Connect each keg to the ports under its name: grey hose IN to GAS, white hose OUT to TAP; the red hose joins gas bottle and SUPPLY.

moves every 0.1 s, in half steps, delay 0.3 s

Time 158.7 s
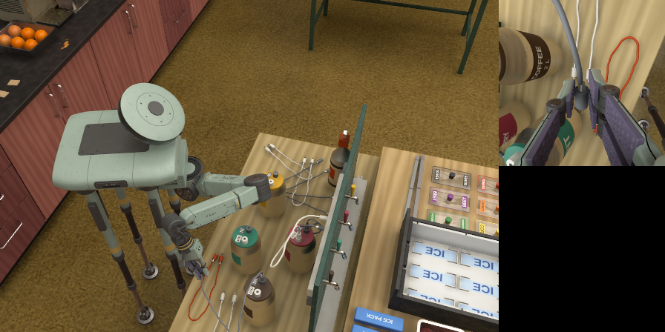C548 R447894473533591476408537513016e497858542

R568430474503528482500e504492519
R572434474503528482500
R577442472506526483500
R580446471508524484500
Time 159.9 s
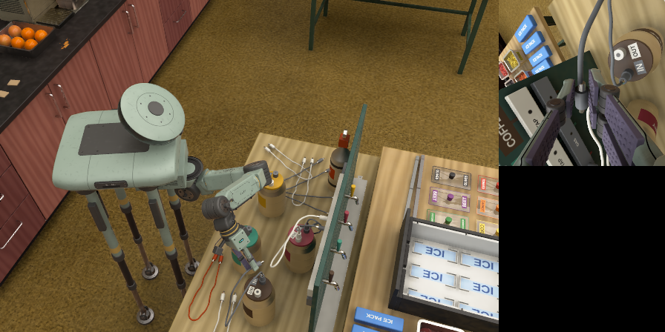C548 R499857455543583465453553571016e497852550

R566526491518544492500
R555536497520548493500
R542546503519552496500e525538507
R531552508519554501500e525542507
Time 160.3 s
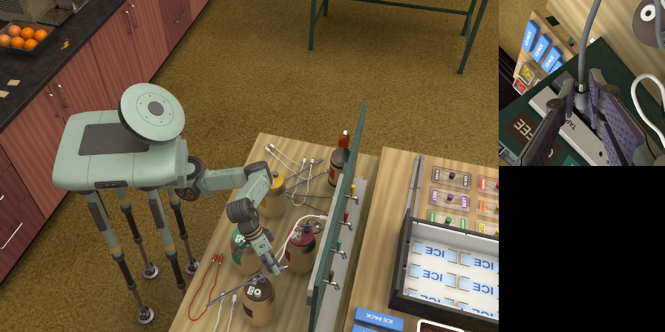C548 R514858452540585465477546585016e499855550

R522556509518550503500e519538505
R512552507516542504500
R508542501511528504500
R509532499507516503500
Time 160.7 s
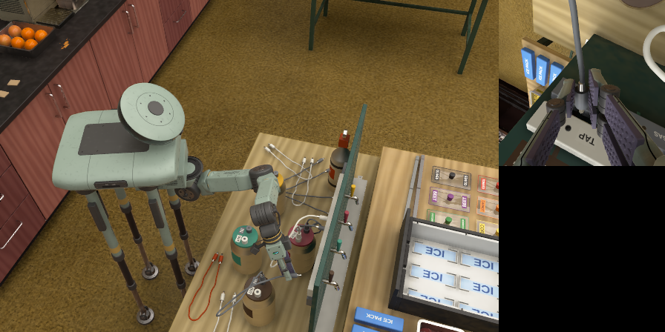C548 R523869453527589464513534593016e504863551

R505520498
hold
hold
hold
